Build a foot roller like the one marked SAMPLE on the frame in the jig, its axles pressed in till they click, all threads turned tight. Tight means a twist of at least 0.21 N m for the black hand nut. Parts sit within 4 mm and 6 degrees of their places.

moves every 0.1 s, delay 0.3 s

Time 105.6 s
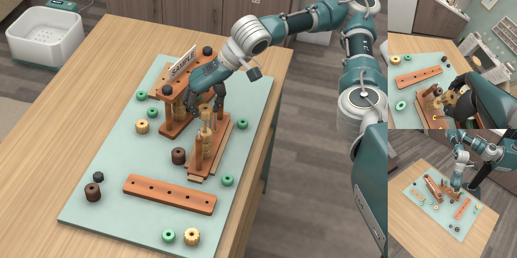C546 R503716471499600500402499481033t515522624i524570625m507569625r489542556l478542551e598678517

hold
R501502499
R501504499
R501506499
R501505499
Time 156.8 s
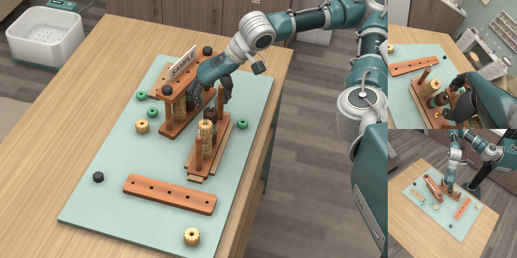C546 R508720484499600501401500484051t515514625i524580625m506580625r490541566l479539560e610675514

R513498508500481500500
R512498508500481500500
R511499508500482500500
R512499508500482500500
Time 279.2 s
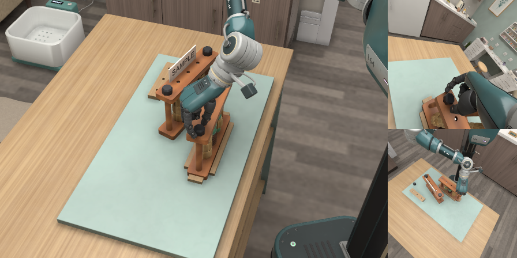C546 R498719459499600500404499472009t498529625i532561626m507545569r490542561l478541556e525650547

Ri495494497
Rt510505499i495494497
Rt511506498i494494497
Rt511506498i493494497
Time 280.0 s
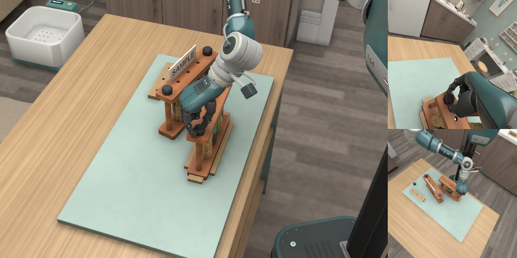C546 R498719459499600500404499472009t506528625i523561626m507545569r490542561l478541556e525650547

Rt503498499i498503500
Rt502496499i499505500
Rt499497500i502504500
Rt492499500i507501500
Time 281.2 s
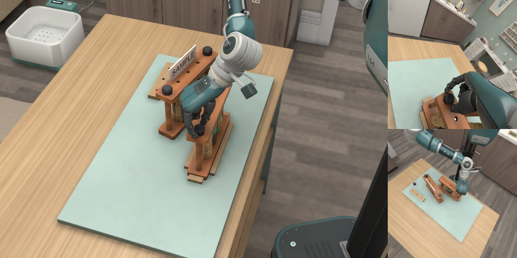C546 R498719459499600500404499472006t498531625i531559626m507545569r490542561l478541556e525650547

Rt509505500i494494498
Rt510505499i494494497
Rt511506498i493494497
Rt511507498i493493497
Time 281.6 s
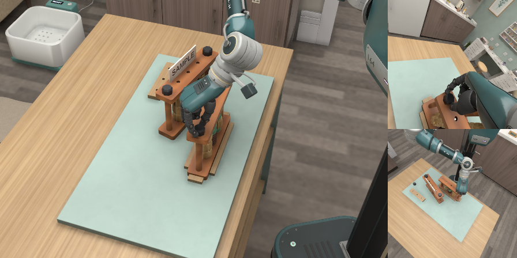C546 R498719459499600500404499472004t502532625i529558626m507545569r490542561l478541556e525650547

Rt511508498i493493497
Rt510509497
Ri497491497
Rt504499500i498502500
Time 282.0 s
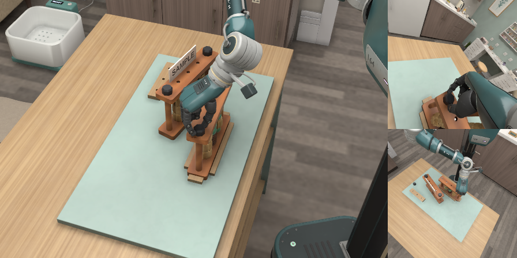C546 R498719459499600500404499472010t507528625i522562626m507545569r490542561l478541556e525650547

Rt502496500i499505500
Rt500496500
Rt495498500i505503500
Rt488502500i511499500
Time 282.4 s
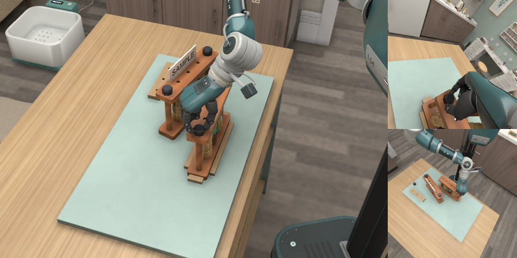C546 R498719459499600500404499472014t514525625i515563626m507545569r490542561l478541556e525650547

Rt485506500i515494500
Rt487508500i512493500
Rt496509500i505492500
Rt504510499i497491498
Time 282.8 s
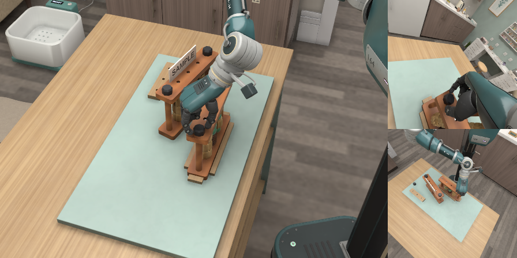C546 R498719459499600500404499472019t509522625i521568626m507545569r490542561l478541556e525650547

Rt508511499i493489497
Rt509506500i494492498
Ri495493498
Rt509505500i495493498
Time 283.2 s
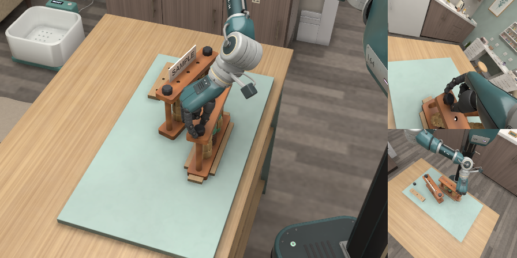C546 R498719459499600500404499472004t499532625i531558626m507545569r490542561l478541556e525650547

Rt510505499i495494497
Rt511506498i494494497
Rt511506498i493494497
Rt511507498i493493497
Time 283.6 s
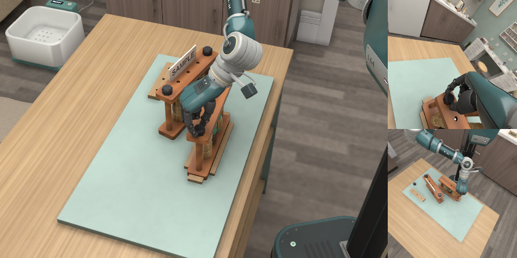C546 R498719459499600500404499472005t502531625i528559626m507545569r490542561l478541556e525650547

Rt510509497i494492497
Rt509510497i496491497
Rt504500500i497501500
Rt502497500i498504500
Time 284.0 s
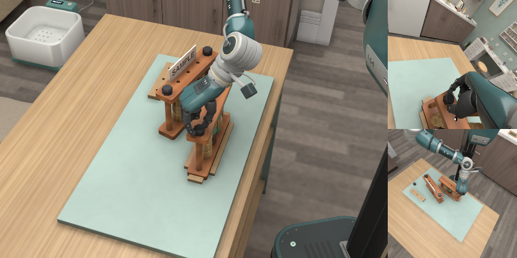C546 R498719459499600500404499472011t509527625i521562626m507545569r490542561l478541556e525650547

Rt501496500i499505500
Rt498497500i503503500
Rt491500500i509500500
R501500500t486505500i514496500
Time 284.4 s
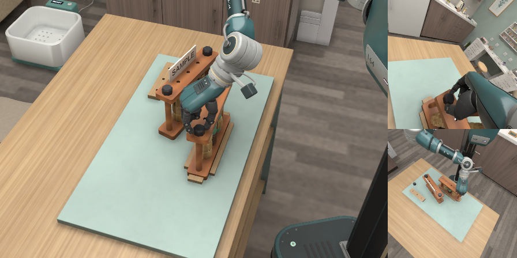C546 R498719459499600500404499472015t514524625i515565626m507545569r490542561l478541556e525650547

Rt486508500i514493500
Rt492508500i507492500
Rt501509500i500491499
Rt507511499i494490498
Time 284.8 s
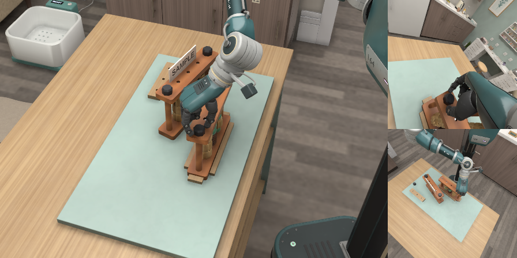C546 R498719459499600500404499472017t506523625i524566626m507545569r490542561l478541556e525650547

Rt508510499i493490497
Rt508505500i494492498
Rt509505499i495493497
Rt510504499i495493497
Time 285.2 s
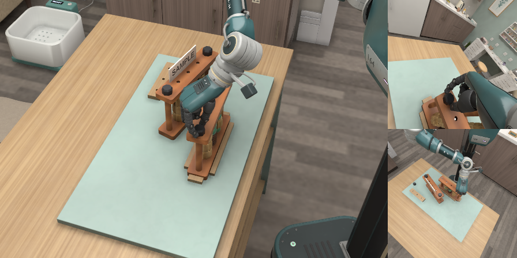C546 R498719459499600500404499472003t500533625i530558626m507545569r490542561l478541556e525650547

Rt510505499i494493497
Rt511506499i493493497
Rt511507498i493493497
Rt511508498i494492497
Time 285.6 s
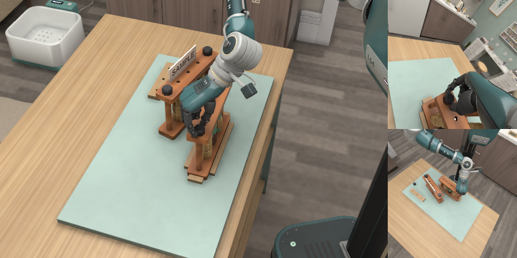C546 R498719459499600500404499472006t503531625i527560626m507545569r490542561l478541556e525650547

Rt510509497i496491497
Ri498490497
Rt503498500i498502500
Rt501495500i499505500
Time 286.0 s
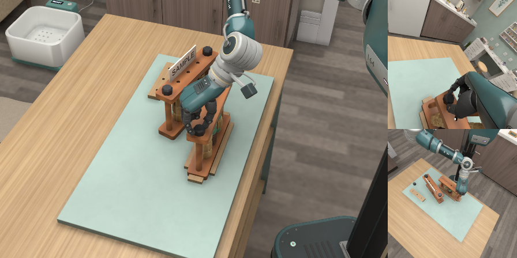C546 R498719459499600500404499472012t510527625i519563626m507545569r490542561l478541556e525650547

Rt499496500i500505500
Rt494498500i506502500
Rt488503500i512498500
Rt485507500i515493500
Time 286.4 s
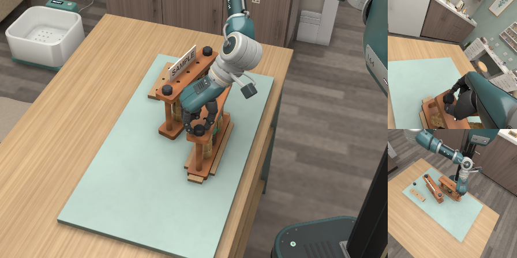C546 R498719459499600500404499472016t515524625i516565626m507545569r490542561l478541556e525650547

Rt489509500i510492500
Rt497509499i503492499
Rt505510499i496490498
Rt508510499i493489497
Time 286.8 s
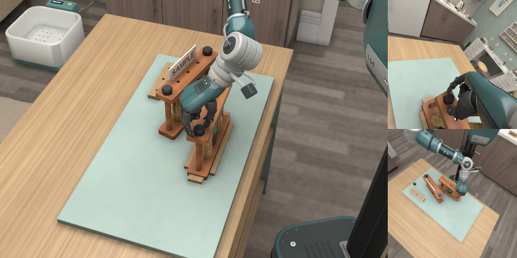C546 R498719459499600500404499472015t503525625i528565626m507545569r490542561l478541556e525650547

Rt508505500i494492498
Rt509505500
Rt509504499i495493497
Rt510505499i494493497
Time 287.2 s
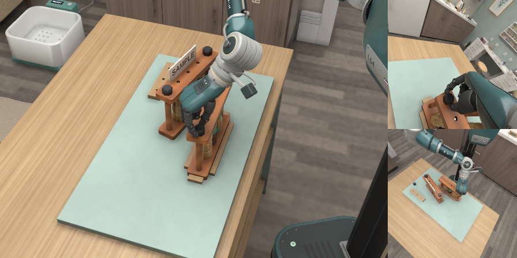C546 R498719459499600500404499472003t500533624i530558626m507545569r490542561l478541556e525650547

Rt511505499i493493497
Rt511506499i493493497
Rt511507498i493492497
Rt511508498
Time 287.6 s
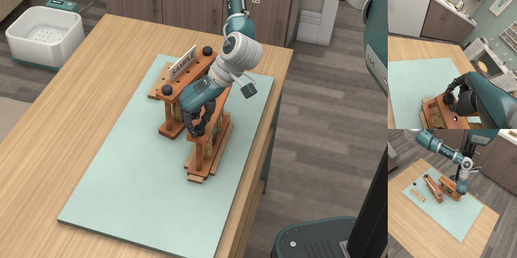C546 R498719459499600500404499472006t503531624i527560626m507545569r490542561l478541556e525650547

Ri496491497
Rt504499500i497501500
Rt503497500i499504500
Rt501496500i500505500
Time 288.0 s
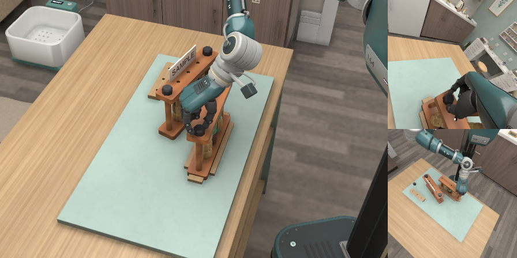C546 R498719459499600500404499472012t511527625i518563626m507545569r490542561l478541556e525650547

Rt497497499i504503499
R501500499t490500500i510500500
Rt485505500i514495500
Rt486508500i513493500
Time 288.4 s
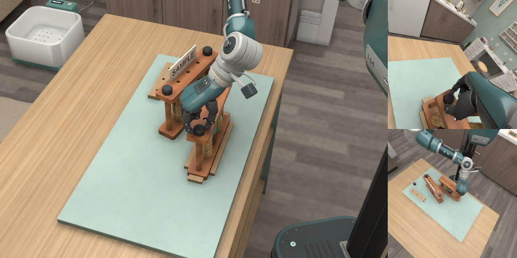C546 R498719459499600500404499471017t515523625i515566626m507545569r490542561l478541556e525650547

Rt493509499i506492499
Rt502510500i499491499
Rt508511499i494489498
Rt509507500
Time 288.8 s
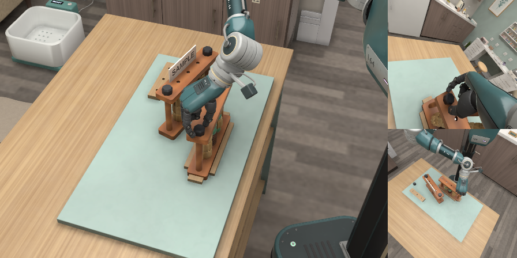C546 R498719459499600500404499472013t500526625i530564626m507545569r490542561l478541556e525650547

Rt509505500i495493498
Ri495493497
Rt510505499i494494497
Rt511505498i493494497
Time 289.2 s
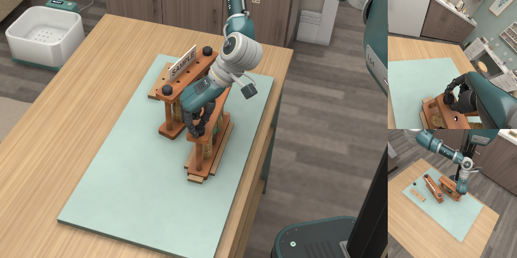C546 R498719459499600500404499472003t501533625i529558626m507545569r490542561l478541556e525650547

Rt512506498i493494497
Rt511507498i493493497
Rt511508498i494492497
hold
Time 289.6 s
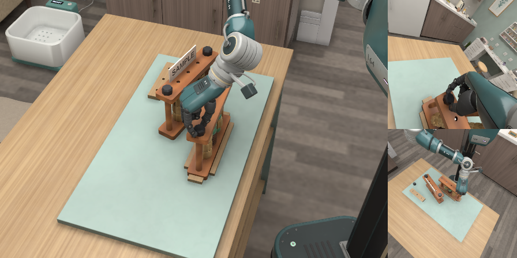C546 R498719459499600500404499472007t504530625i525560626m507545569r490542561l478541556e525650547

Rt505500500i497500500
Rt503498500i498503500
Rt502496500i499505500
Rt500497500i502504500
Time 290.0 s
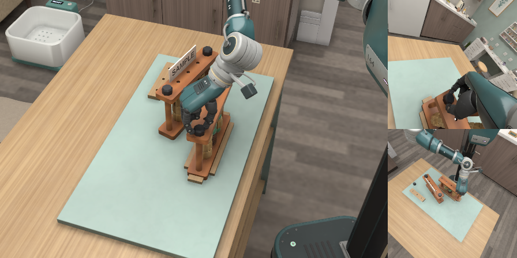C546 R498719459499600500404499472012t512526625i517563626m507545569r490542561l478541556e525650547

Rt493499500i508501500
Rt487503500i513496500
Rt485507500i514493500
Rt490508499i508492499
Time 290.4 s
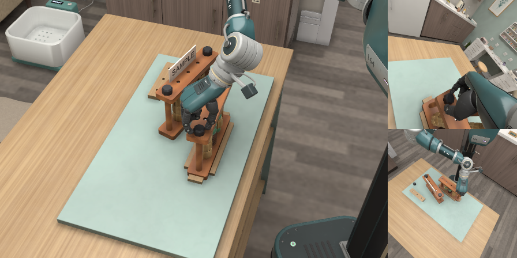C546 R498719459499600500404499471018t514523625i516568626m507545569r490542561l478541556e525650547

Rt499509499i501492499
Rt506510499i495490498
Rt508510500i494490498
Rt508506500i495493498
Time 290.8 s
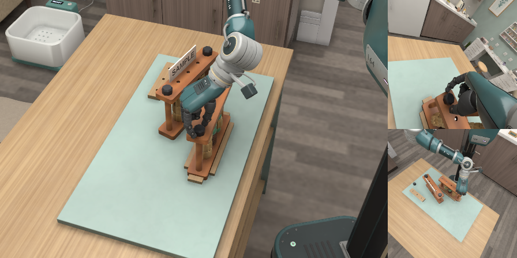C546 R498719459499600500404499472010t498528625i531562626m507545569r490542561l478541556e525650547

Rt508505500i495493498
Rt509505499i494494497
Rt510505499i494494497
Rt511506498i494494497
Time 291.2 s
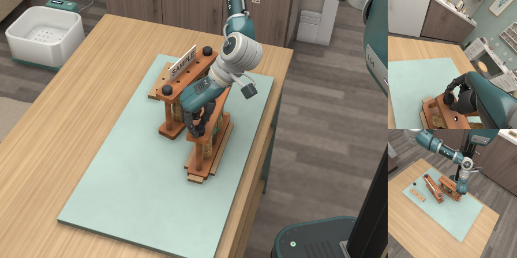C546 R498719459499600500404499472003t501533625i529558626m507545569r490542561l478541556e525650547

Rt512507498i494493497
Rt511508498i494492497
Rt510509498i494492497
Rt508510497
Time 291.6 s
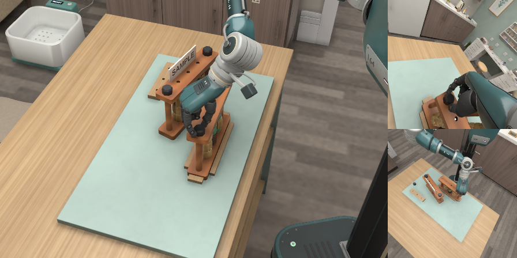C546 R498719459499600500404499472008t505529625i524561626m507545569r490542561l478541556e525650547

Rt504499500i498502500
Rt502496499i500505500
Rt500496500
Rt495498500i505503500
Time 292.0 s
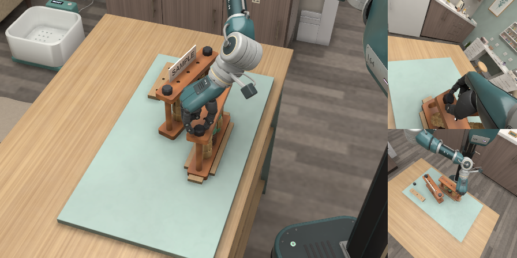C546 R498719459499600500404499472013t513526625i516563626m507545569r490542561l478541556e525650547

Rt489502500i511498500
Rt485506500i514494500
Rt487508500i512492500
Rt495509500i504492500
